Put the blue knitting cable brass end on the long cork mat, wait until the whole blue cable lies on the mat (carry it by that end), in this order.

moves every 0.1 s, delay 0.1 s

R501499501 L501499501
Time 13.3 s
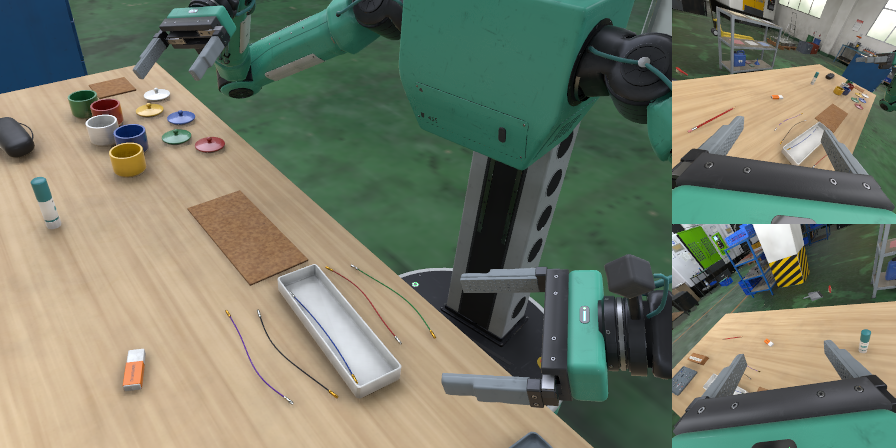C537 R434587463462540416414519548110e446632573 L529602345410532531529488595110e654621368

R501497501 L501497501
R501491501e500492499 L501491501e498492500
R500483501e501484500 L500482501e498483500
R500475501e500477499 L500475501e498477499
R501472501e497475497 L501472501e497477498
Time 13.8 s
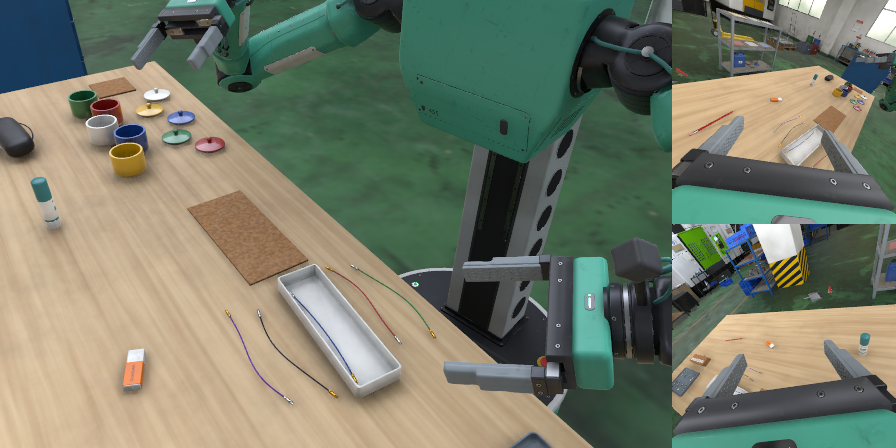C537 R434582463462540416414519548110e446628573 L529597345410532531529488595110e654618368

R501474501e497476498 L501474501e498478499
R501478501e499479499 L501478501e498480499
R500479501e500481499 L500479501e498480500
R500478501e500480499 L501478501e498480499
R501480501e501481500 L501480501e499480500
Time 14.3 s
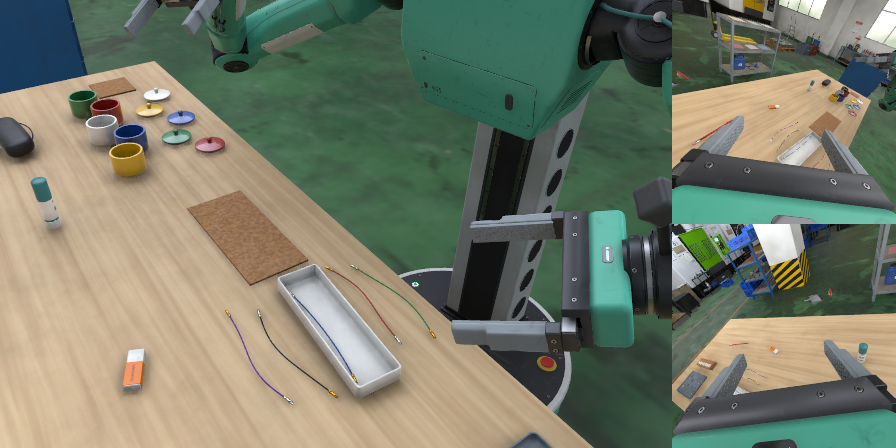C537 R434569463462540416414519548110e445616572 L529584345411532531529488595110e654606368

R501487501e504486503 L501486501e500483501
R501494501
hold
hold
hold
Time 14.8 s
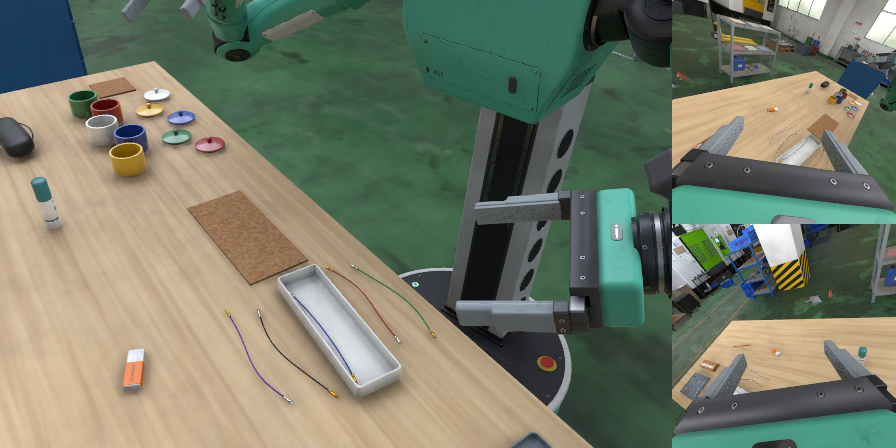C537 R435565463462540416414519548110e446610573 L529580345411532531529488595110e654599368

hold
R510504491502497501495
R520510479504493502487
R528515468506489502500
R533519463507488502492
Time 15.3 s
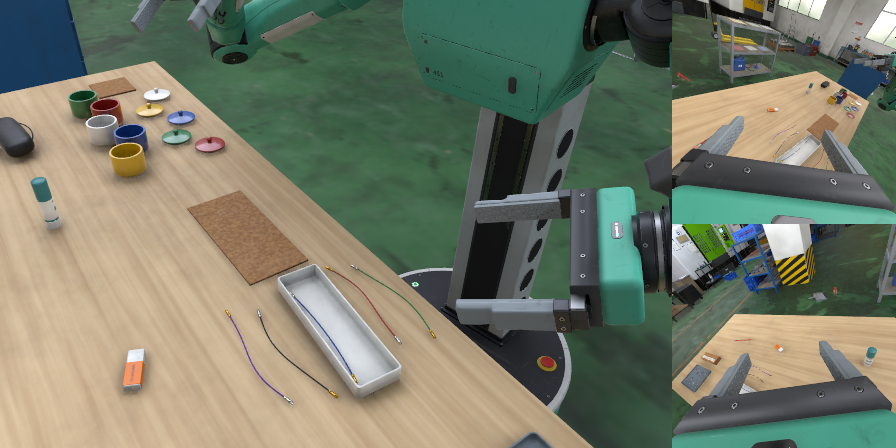C537 R440568456467543416411516543097e444610569 L529580345410532531529488595110e654599368

R535521462508487502500
R535521462508487502493
R534522463508487503500
R535523463508487503492
R534524464508487502500
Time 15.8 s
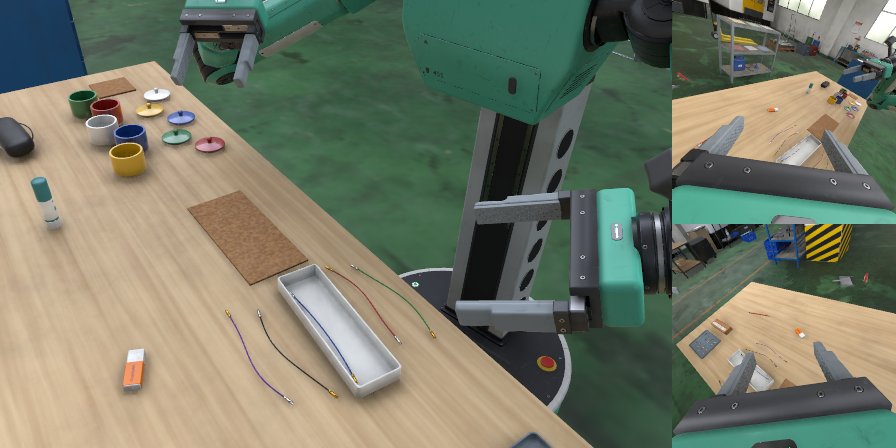C537 R458581435485555418403506522075e441612547 L529580345411532531529488595110e654599368

R534525464508486502492
R533526464507486502500
R532527465507487502492
R532528466508487502500
R531529467508487502492
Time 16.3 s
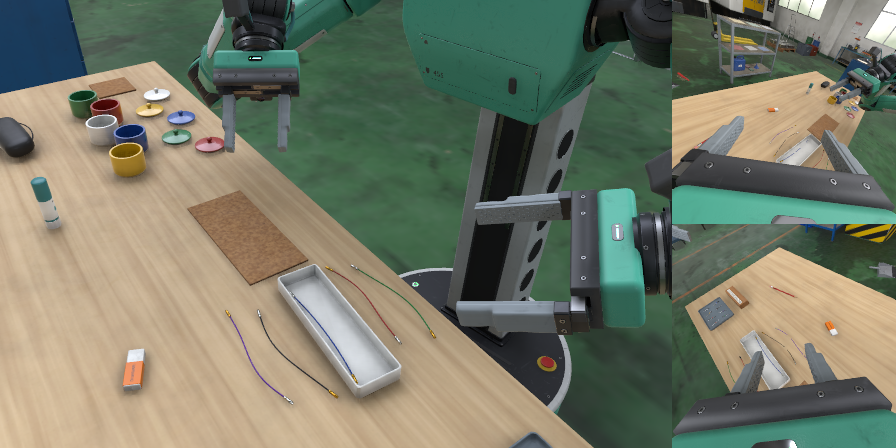C537 R475595414502566425400501498058e444615525 L529580345410532531529488595110e654599368

R530531468508487503500
R529533470507487503500
R528534471507487502500
R526536473508488502500e518506470
R525539474508487502500
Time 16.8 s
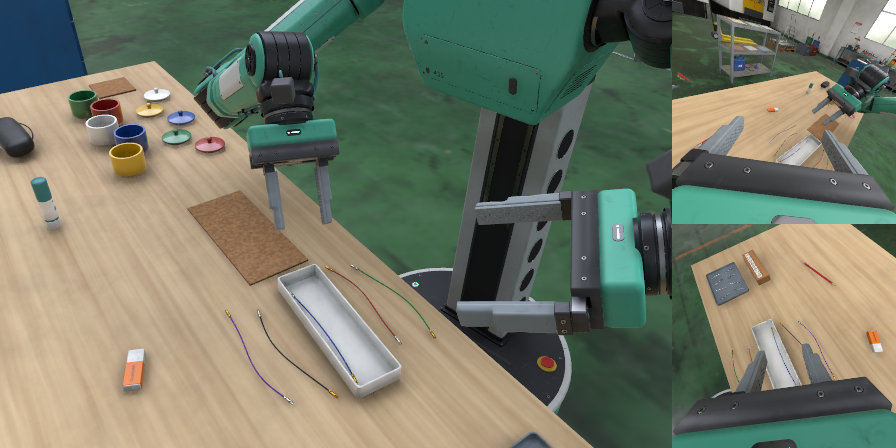C537 R491613397516577438404498474050e450616507 L529580345410532531529488595110e654599368

R524540476507487502500
R519537481506489502500
R514534486506491502500
R510528491505493502500
R507520495503494501500
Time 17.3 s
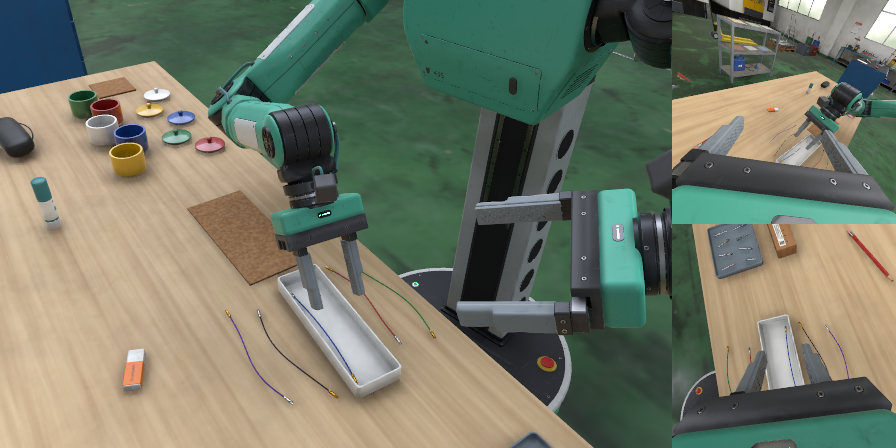C537 R502634385524585453411500454050e458618494 L529580345410532531529488595110e654599368

R503510498
hold
hold
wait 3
R500498502
hold
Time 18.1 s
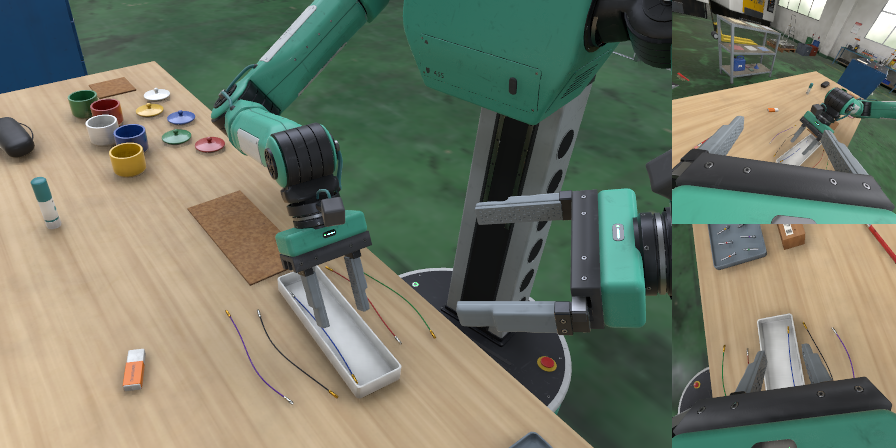C537 R503638384525586456413500451050e460619492 L529580345410532531529488595110e654599368

hold
R500499502
hold
R500500501500500500466
R503506498
R507513496
R507520496499500500500
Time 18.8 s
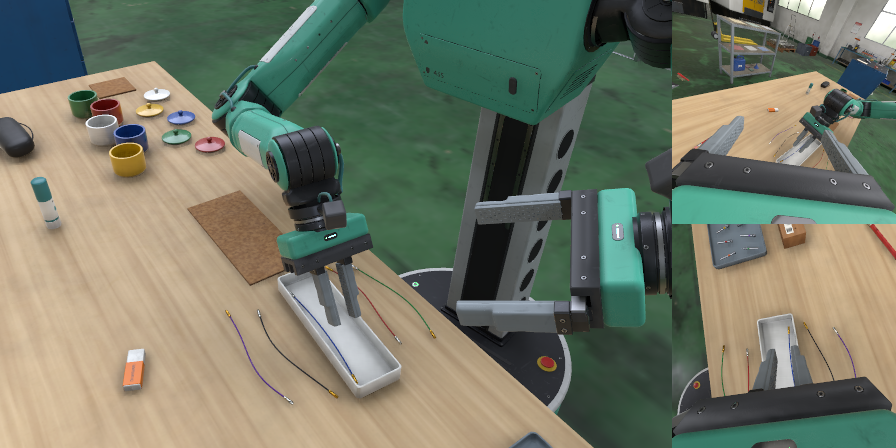C537 R504640383525586456413500451016e461619492 L529580345410532531529488595110e654599368

R505524496
R501524498
R499519499499500500500
R498514500
R498509500
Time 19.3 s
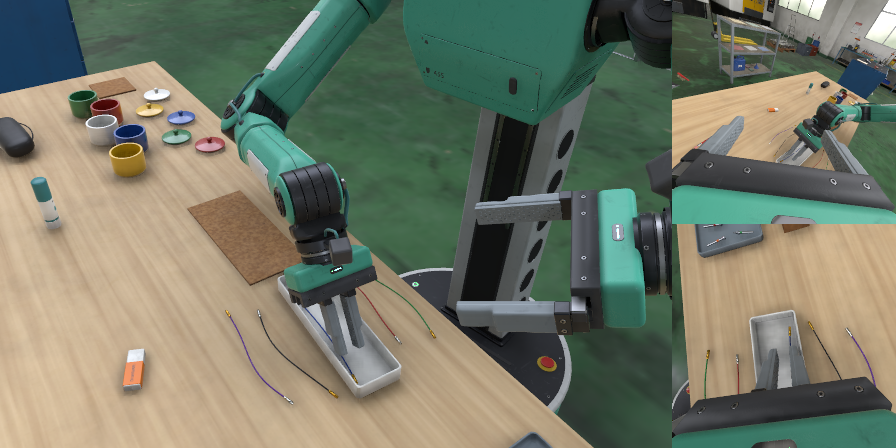C537 R505652381525586455413500450016e464623493 L529580345410532531529488595110e654599368

R498504500
hold
R500499501
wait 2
R500500501
R500502501
R500503501
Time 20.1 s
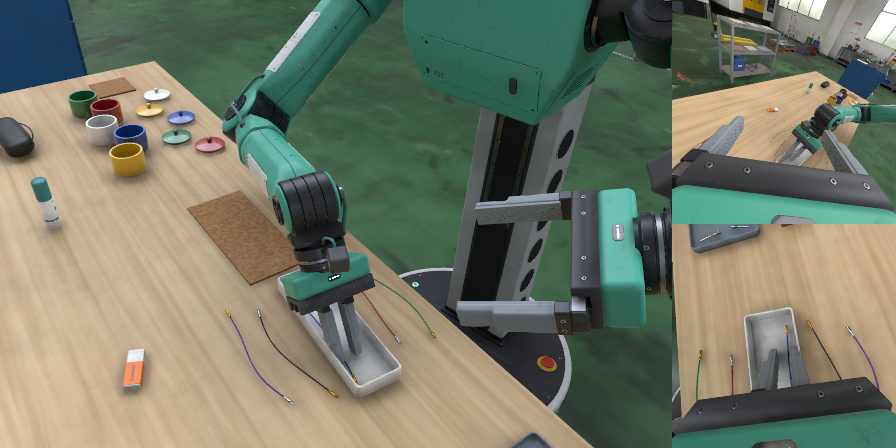C537 R505654381525586455413500451016e464624493 L529580345410532531529488595110e654599368

R500502501
R500499501
hold
hold
R500499502
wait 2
R501498502
R504498504
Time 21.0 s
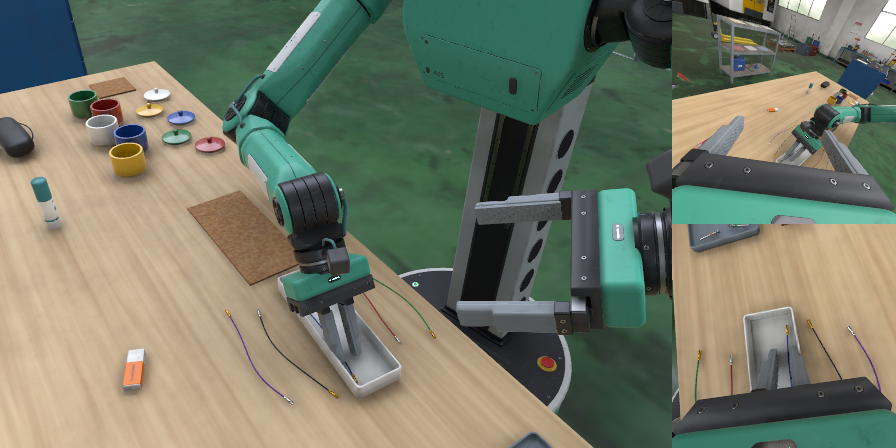C537 R505654381525586455413500451016e464624494 L529580345410532531529488595110e654599368

R507498507
R509499508
R505499502
R500498494
R501497486
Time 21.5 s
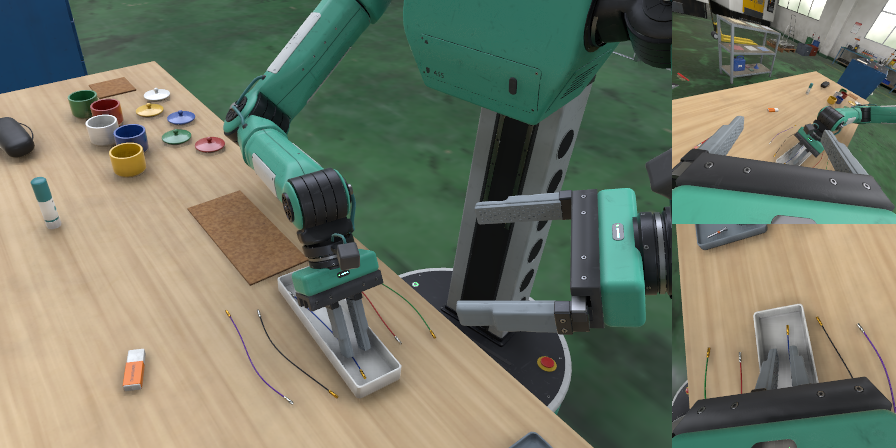C537 R507654383525586455413499451016e465625494 L529580345410532531529488595110e654599368

R505498481
R509499480
R508500484
R505500492
hold
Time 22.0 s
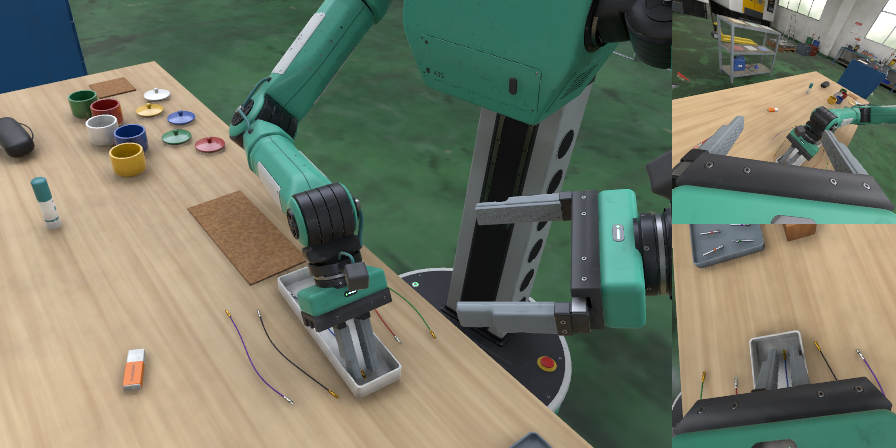C537 R510654373525586455413500451016e469623486 L529580345410532531529488595110e654599368

hold
hold
R500499501500500499484
hold
hold
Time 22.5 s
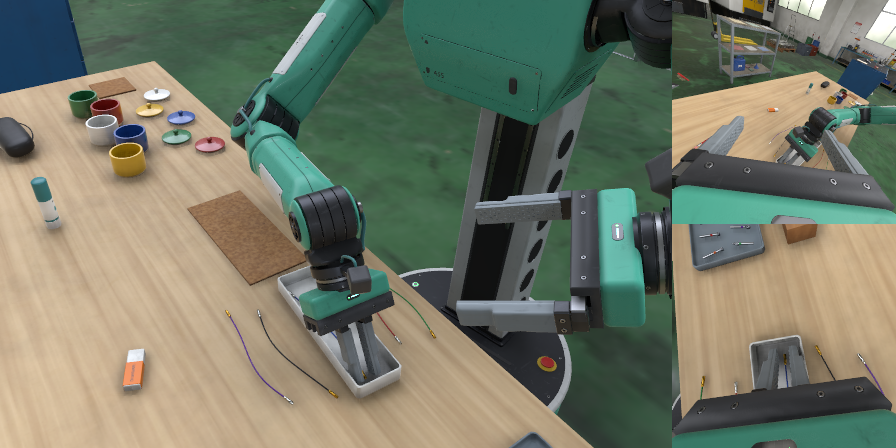C537 R510654372526586455413500451006e470622485 L529580345410532531529488595110e654599368

hold
R500497501
R500489501
R500479502
R498467504500500501500
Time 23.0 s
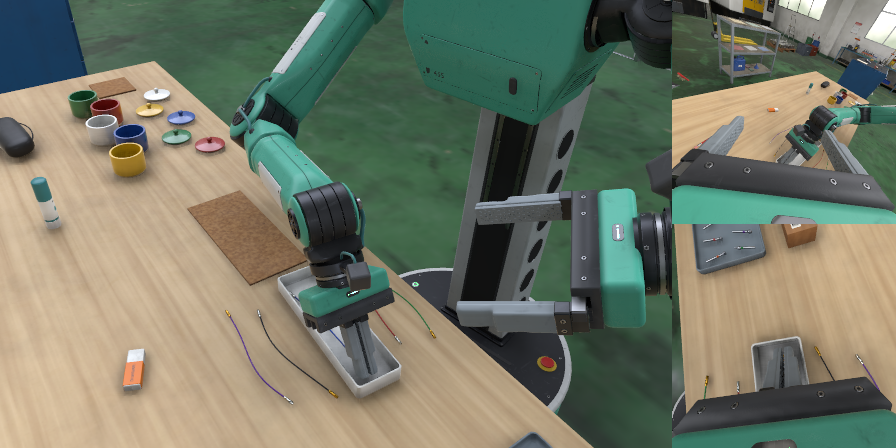C537 R511651372526585455413500451003e469622485 L529580345410532531529488595110e654599368

R497459506
R494454510501500500500
R491452514e488484497
R486455522501500500500e485487505
R481462530
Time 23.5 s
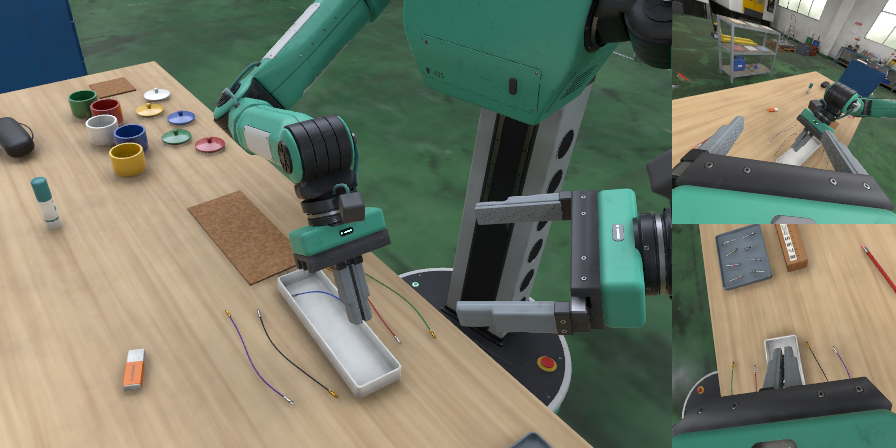C537 R507629377525586455413500451003e463614483 L529580345410532531529488595110e654599368

R477472537501501501500
R474483541
R472491543501500500500
R471497545
R471501546502500500500
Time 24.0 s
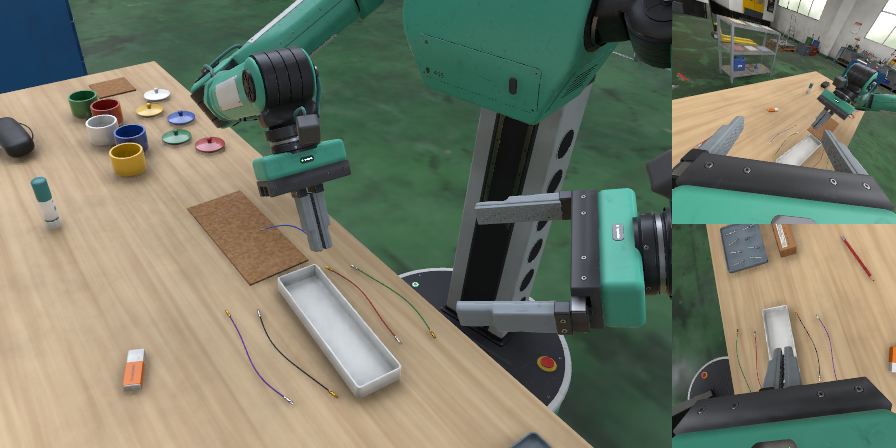C537 R494618397524587456412500452003e451611497 L529580345410532531529488595110e654599368

R471504546e485505544
R472506545
R472508544501501500500
R472508544
R474508542501500500500
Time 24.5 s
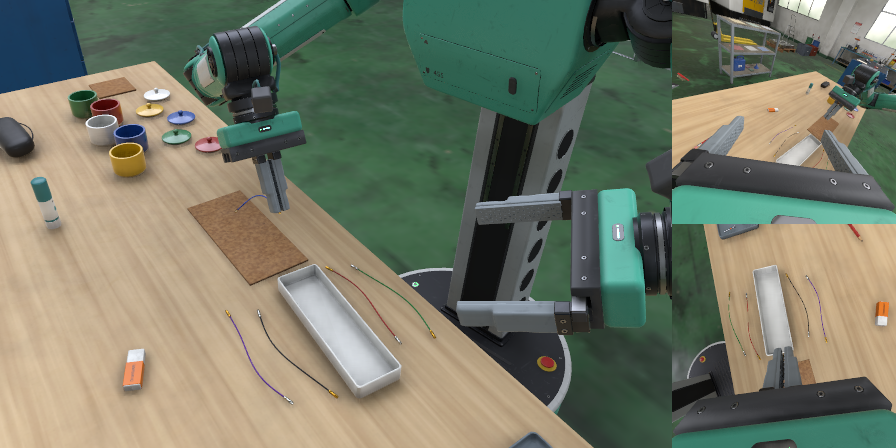C537 R479620421523587457412500453003e443612522 L529580345410532531529488595110e655599368

R477508537
R480507530501500500500
R485505523
R489503518
R495502511
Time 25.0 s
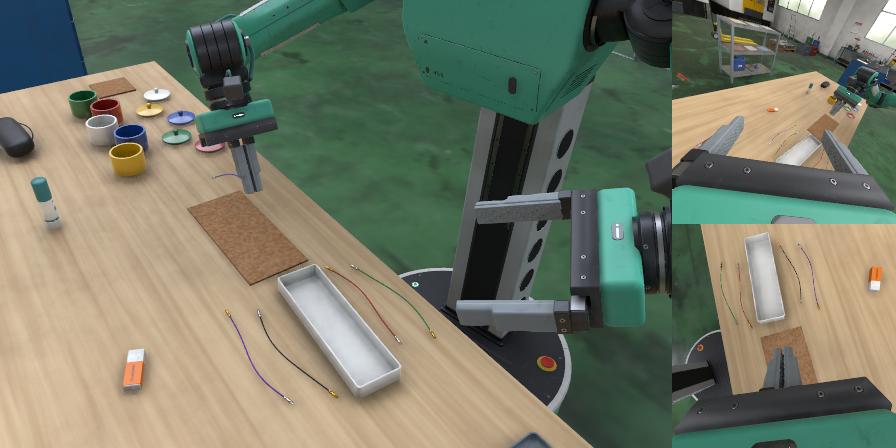C537 R468624437523588458412501453003e440611544 L529580345410532531529488595110e654599368

hold
hold
R500499500
hold
hold
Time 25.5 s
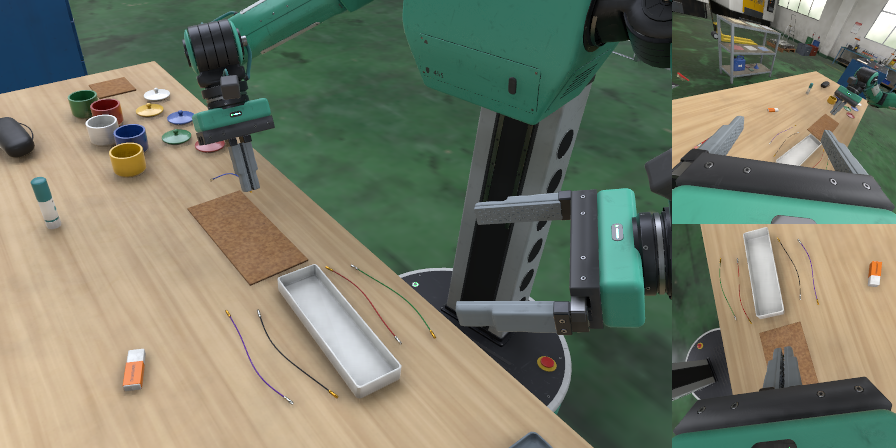C537 R467625439523588458412501453003e440610547 L529580345410532531529488595110e654599368

hold
hold
hold
hold
hold
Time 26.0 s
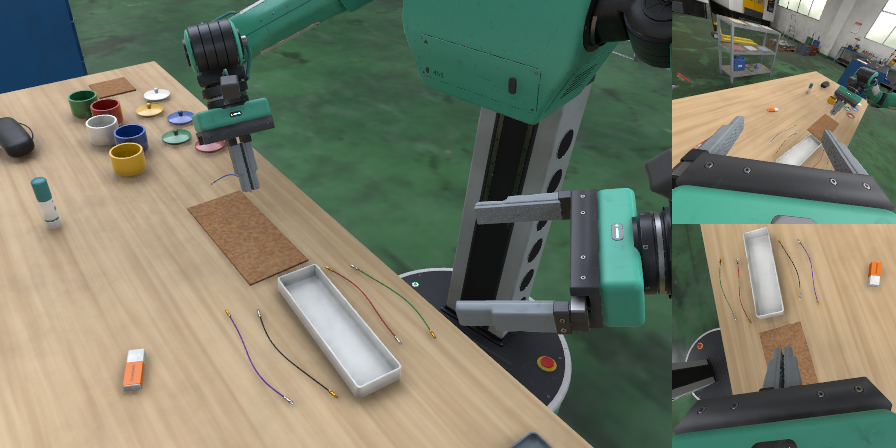C537 R467625439523588458412501453003e440610547 L529580345410532531529488595110e654599368

R502510500
R503521498
R506530494500501501500
R508534491
R508533490
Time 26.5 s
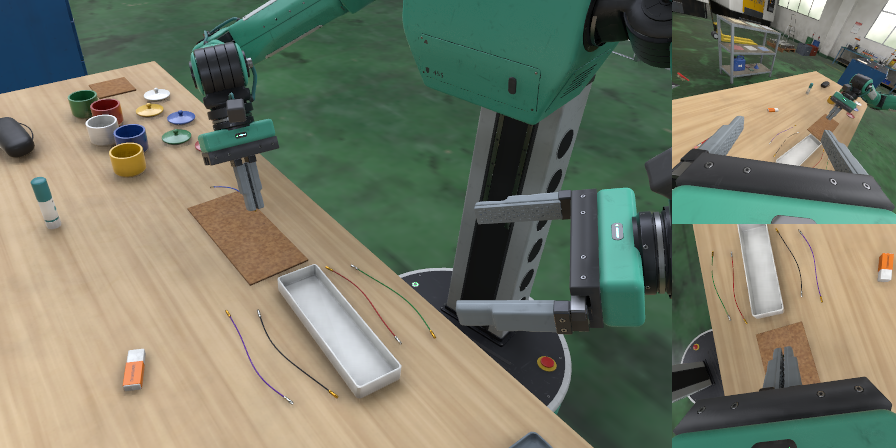C537 R469634437522588458412500453003e442613547 L529580345410532531529488595110e654599368

R508529489
R507526491
R507522493
R505518495
R503515496
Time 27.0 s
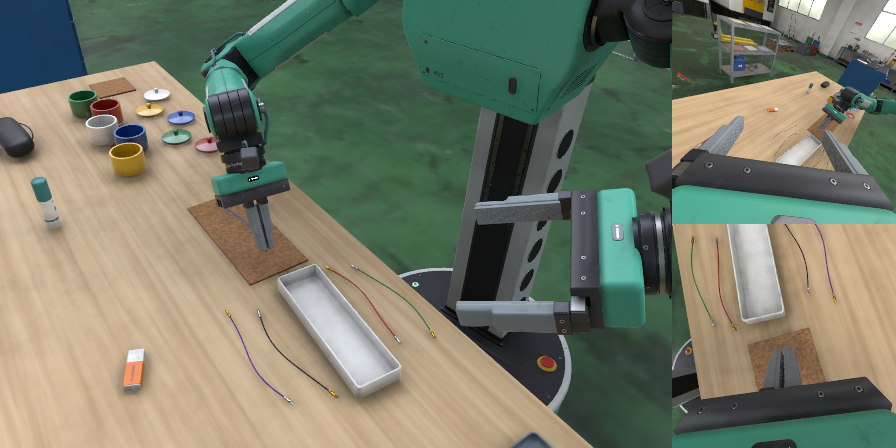C537 R473649431522588458411500453003e446620544 L529580345410532531529488595110e654599368

R502511498
R501508500
hold
hold
R500499501
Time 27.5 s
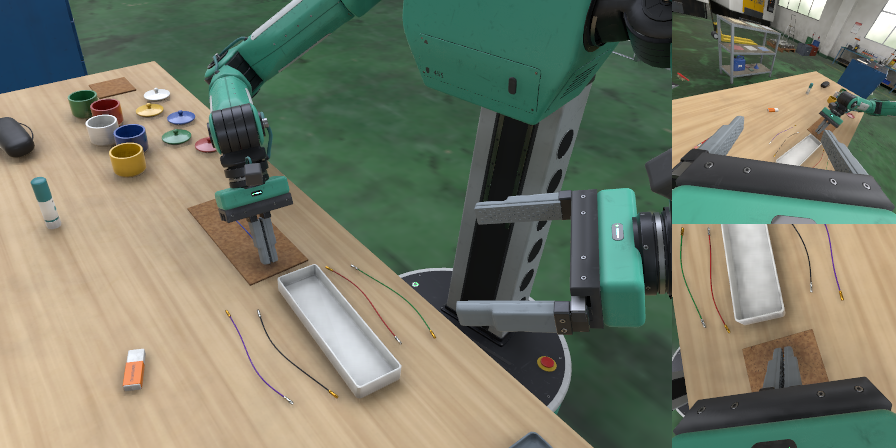C537 R473654430522588458411500454003e448623544 L529580345410532531529488595110e654599368

hold
R501499501500500500515
hold
hold
R500500501
R500498501500500500509
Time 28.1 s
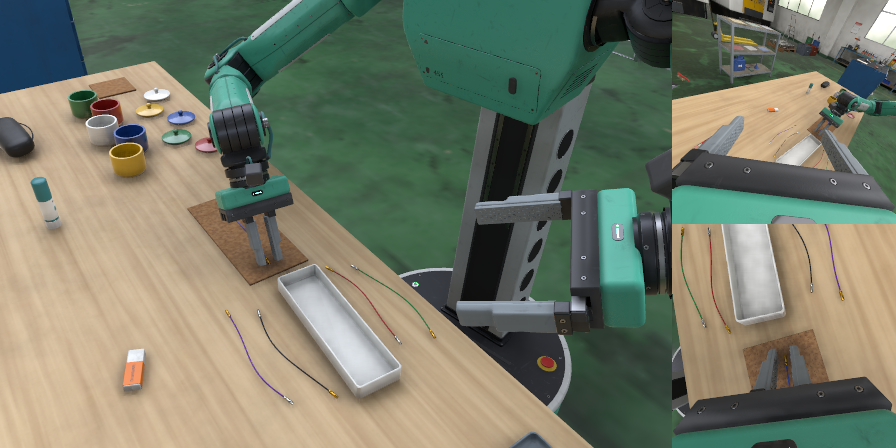C537 R474654430522588458411500454018e448623544 L529580345410532531529488595110e654599368

R499489502
R499477503500500500515
R497465507e493490497
R494458511500500500508
R493459514
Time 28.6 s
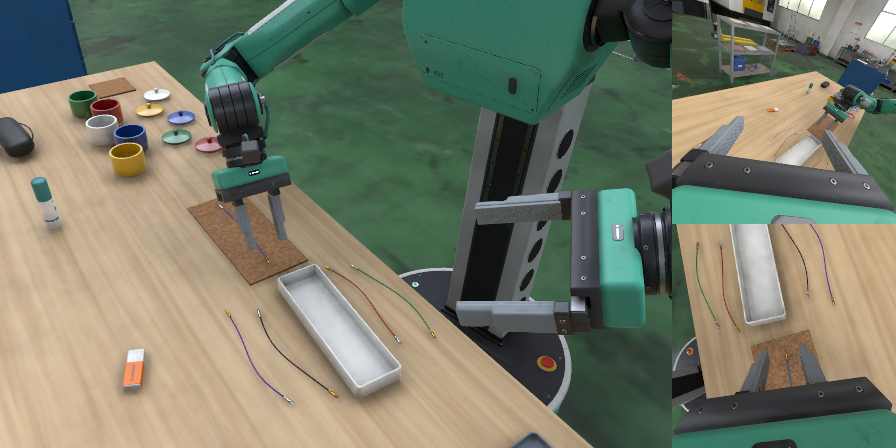C537 R473643432522588459411500454050e446620543 L529580345410532531529488595110e654599368

R492463515
R493470515
R494477513
R497487507
R499495503
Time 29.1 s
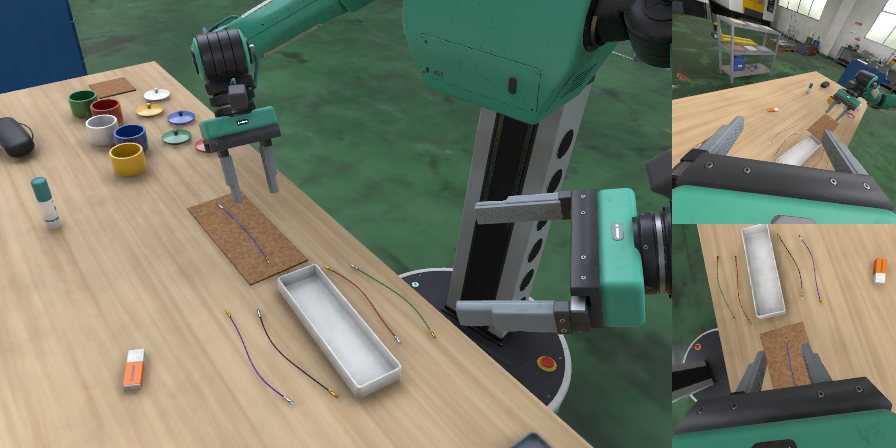C537 R469627439521588458411500454050e441612547 L529580345410532531529488595110e654599368

hold
R500500501
hold
hold
hold
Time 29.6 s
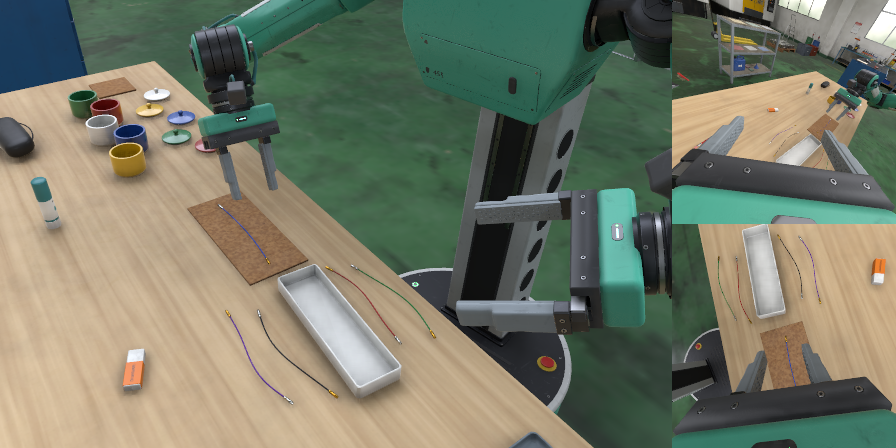C537 R469627439522588459411500454050e441611547 L529580345410532531529488595110e654599368

R500500501
hold
hold
hold
hold
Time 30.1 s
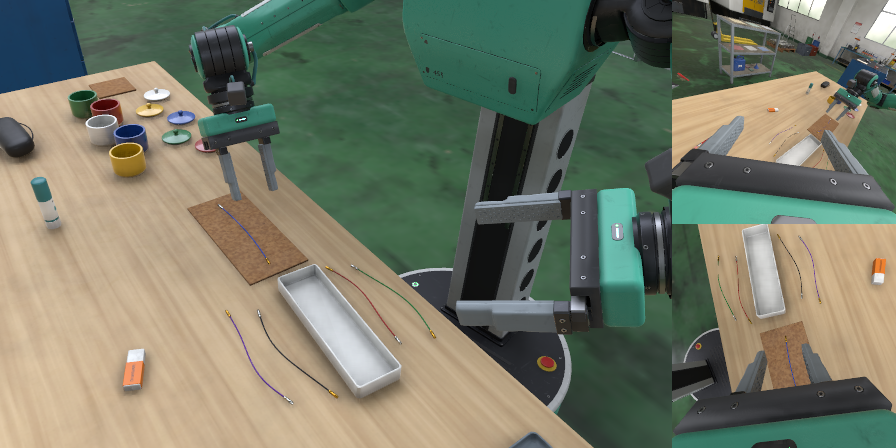C537 R469627439522588459411500453050e441612547 L529580345410532531529488595110e654599368

hold
hold
hold
hold
hold
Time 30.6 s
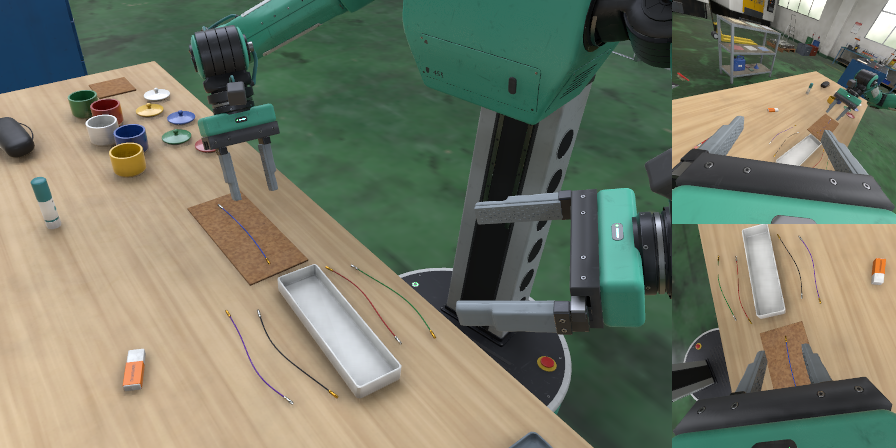C537 R469627439522588459411500454050e441612547 L529580345410532531529488595110e654599368

hold
hold
hold
hold
hold
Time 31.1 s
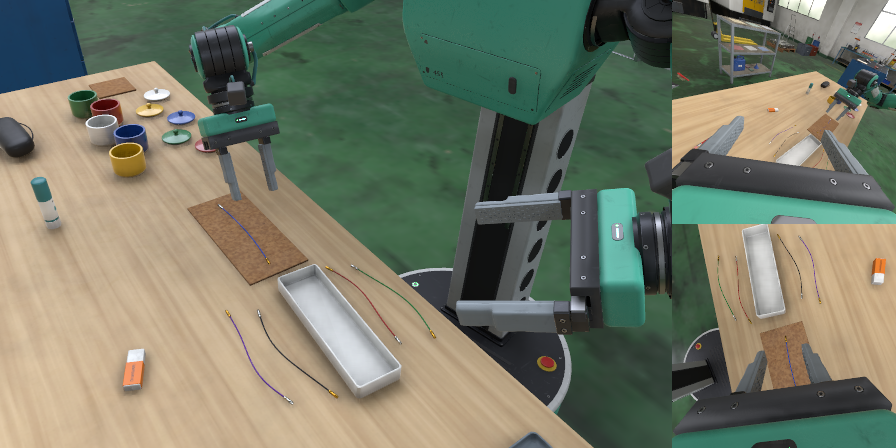C537 R469627439522588459411500454050e441612547 L529580345410532531529488595110e654599368

hold
hold
hold
hold
hold
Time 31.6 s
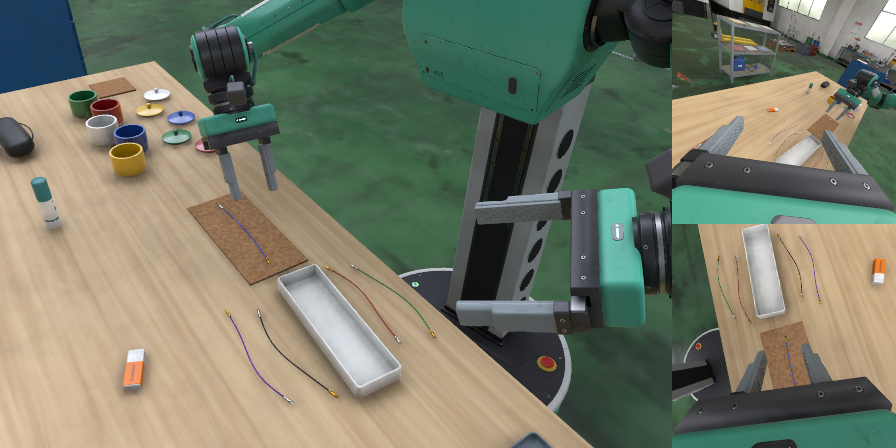C537 R469627439522588459411500454050e441612547 L529580345410532531529488595110e654599368

done
